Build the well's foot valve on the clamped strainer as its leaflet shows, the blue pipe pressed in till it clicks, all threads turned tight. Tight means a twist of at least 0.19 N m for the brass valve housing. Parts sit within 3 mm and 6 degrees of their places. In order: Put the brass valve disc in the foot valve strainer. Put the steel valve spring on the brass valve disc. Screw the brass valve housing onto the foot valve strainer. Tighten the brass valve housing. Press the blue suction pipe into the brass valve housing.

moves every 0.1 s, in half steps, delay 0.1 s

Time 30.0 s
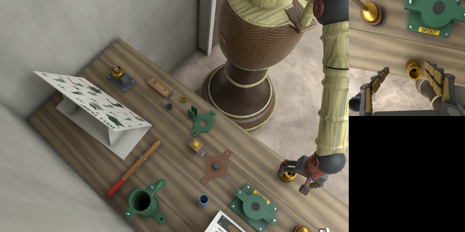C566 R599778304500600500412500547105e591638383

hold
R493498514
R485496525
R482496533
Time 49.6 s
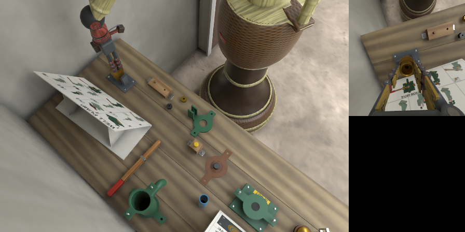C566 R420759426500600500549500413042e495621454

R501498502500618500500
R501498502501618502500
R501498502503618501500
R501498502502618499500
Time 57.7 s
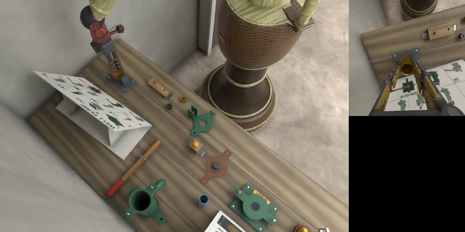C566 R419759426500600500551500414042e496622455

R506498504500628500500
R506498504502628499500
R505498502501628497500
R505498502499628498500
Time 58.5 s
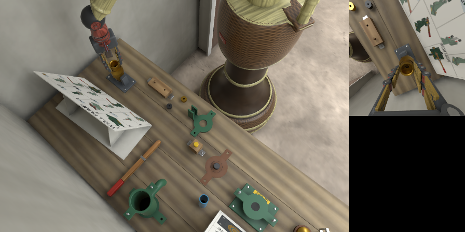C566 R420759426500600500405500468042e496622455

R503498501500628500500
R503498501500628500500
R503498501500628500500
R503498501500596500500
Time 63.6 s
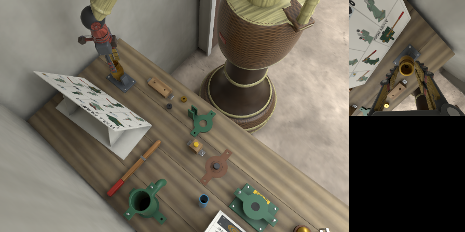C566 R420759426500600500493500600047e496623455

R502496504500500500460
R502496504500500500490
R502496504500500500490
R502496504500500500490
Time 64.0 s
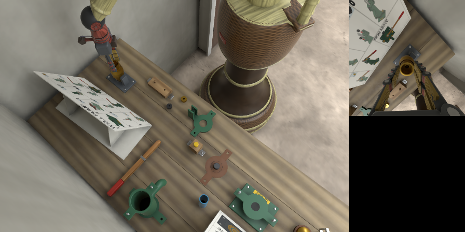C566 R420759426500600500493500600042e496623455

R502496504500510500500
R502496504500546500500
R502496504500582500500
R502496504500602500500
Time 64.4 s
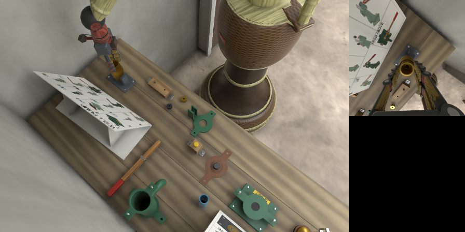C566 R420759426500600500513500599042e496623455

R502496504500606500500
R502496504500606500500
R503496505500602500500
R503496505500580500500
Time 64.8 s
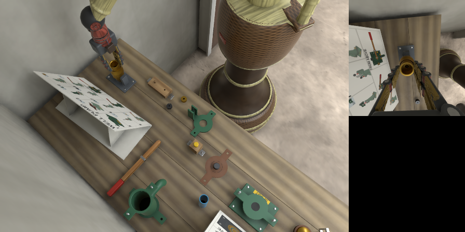C566 R420759426500600500576500565042e496623455

R503496505500558500500
R503496505500546500500
R504496505500544500500
R504496505500544500500
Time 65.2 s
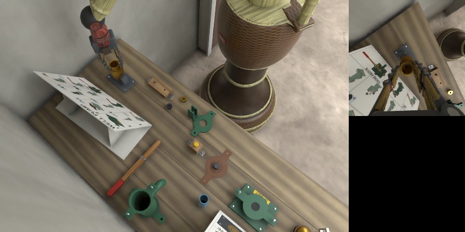C566 R420759426500600499595500530042e496623455

R504496505502546499500
R504496505502546499500
R504496505502542499500
R503496503500526500500
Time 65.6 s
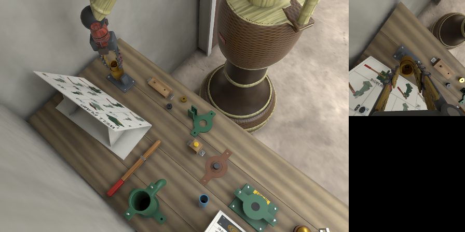C566 R420759426500600500600500501042e496623455

hold
hold
R503498501499504498518
hold
hold
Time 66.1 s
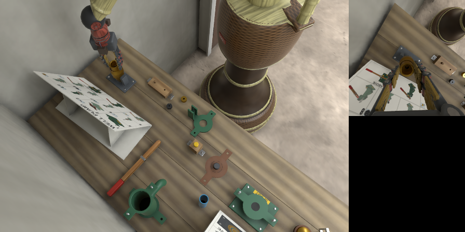C566 R420759426500600500600500494042e496623455

hold
R503496501
hold
hold
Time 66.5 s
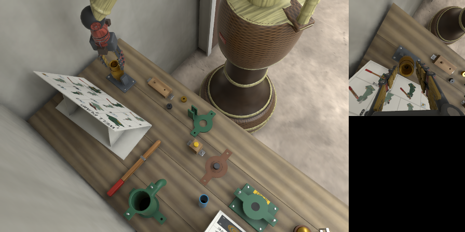C566 R420760426500600500600500493060e496623455

hold
R501490502
R501468502
R504442498501498502500
R516428482503488505500
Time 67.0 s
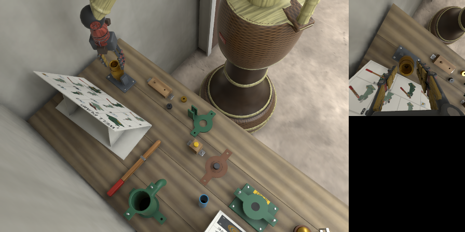C566 R420758426501600500600499493060e497622455

R532434461502476508500
R550458433504460514500
R564484415505450515500
R573498405506446517500
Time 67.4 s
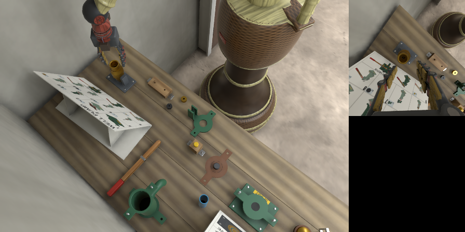C566 R425746419494600501600506508060e506612453

R571498405504446518500
R570496408504446518500
R569496411504446518500
R571496410504446518500
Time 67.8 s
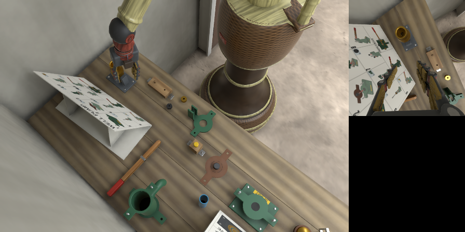C566 R439746399481598500588517545060e518608444

R570496408504446518500
R572498407504444518500
R570498408504444518500
R573498409504446518500
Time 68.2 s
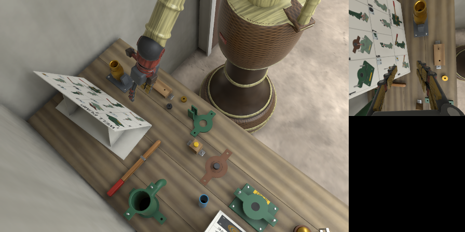C566 R453746380469595495562524575060e529606436

R570496408504446518500
R572498407503446516500
R570496408503446516500
R573498409504446518500
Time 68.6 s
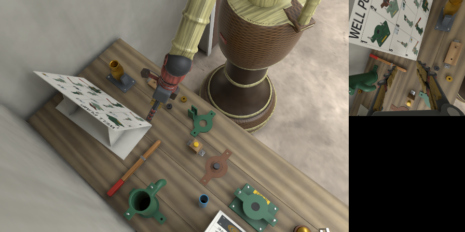C566 R468746360461591485526527593060e538607429

R572498407504444518500
R572498407504444518500
R570496408501444517500
R573496409501446517500
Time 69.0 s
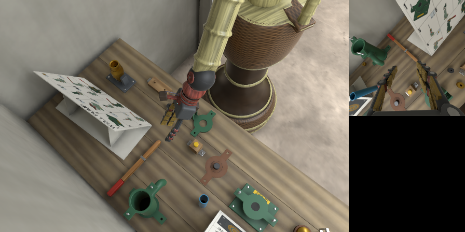C566 R482746341458586473485523596060e546610424

R573496409504446518500
R572496407504444518500
R570498408504444518500
R568496409503446516500
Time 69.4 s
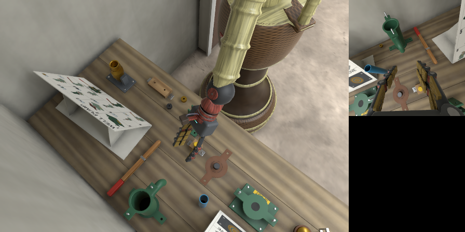C566 R497746322460582460448516584060e552614418

R566496414503448516500
R561496423502452514500
R552496436501460513500
R539494451500470509500
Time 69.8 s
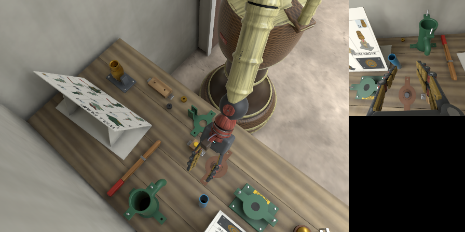C566 R510747304467579449420505560060e556617411

R527494468499478507500
R513496485
R504496498
hold
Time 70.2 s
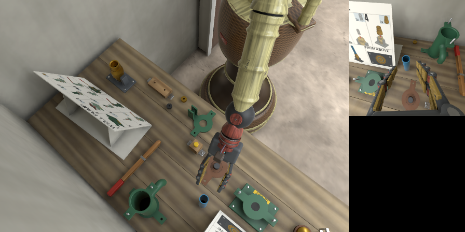C566 R516746295471578445411500546060e557619407

hold
R502496504500500500500
hold
R501502502500500500530
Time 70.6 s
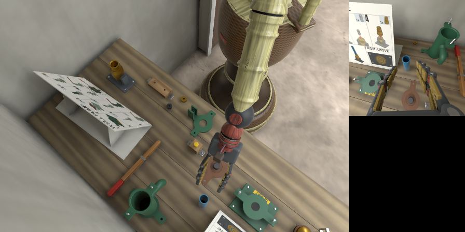C566 R516746295471578444411500546060e557619407

R495518494500498500500
R490534483
R487550471500498500500
R485554463498496501500
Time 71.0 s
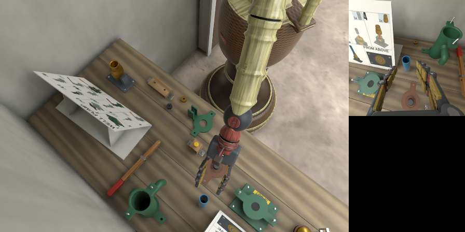C566 R515750293472578445411500546060e556622404

R484550466
R486540469
R489530476
R492522484
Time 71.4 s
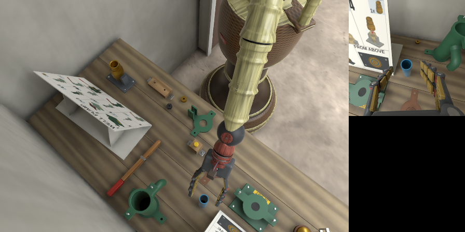C566 R512761285473578444410500544088e553633397

R495510494
hold
hold
hold
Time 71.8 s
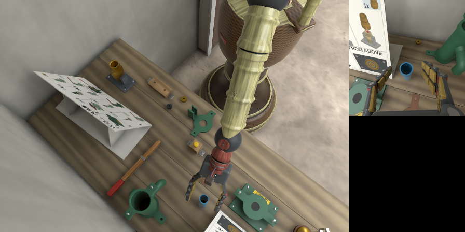C566 R510764282473578444410500544090e552637395

hold
hold
hold
R503496507
hold
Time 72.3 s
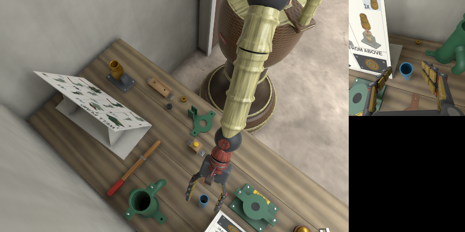C566 R510764283473578444410500544090e552637395

R503496507
hold
hold
R502496504500500500460
R503496505500500500460
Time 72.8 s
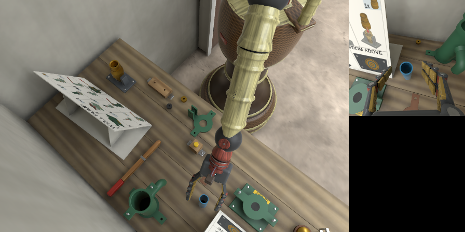C566 R510764283473578444410500544090e552637395

R503496505500500500460
hold
hold
R503498505500500500460
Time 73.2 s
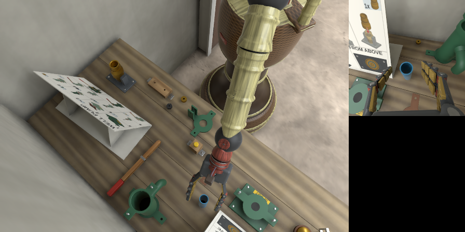C566 R510764283473578444410500544086e552636395

R503498505498500501460
R503498505498500501460
R503496505500500500460
R502494504500500500460
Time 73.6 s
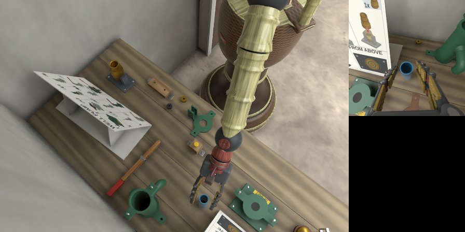C566 R511765283473578444410500544053e552637395

R502496504500500500460
R501498506500500500465
hold
hold
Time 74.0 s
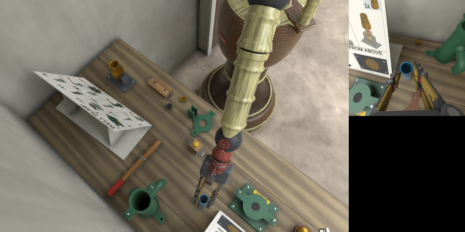C566 R510764283473578444410500544031e552636394

hold
R503484505
R503464505
R503438505
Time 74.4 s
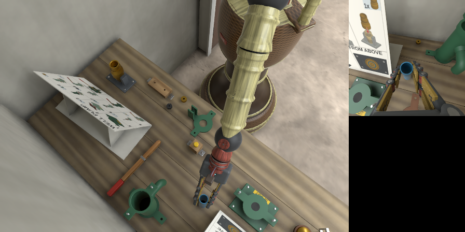C566 R510764283473578444410500544031e552636394

R503422505
R503406505
R502396508498500501500
R501388511
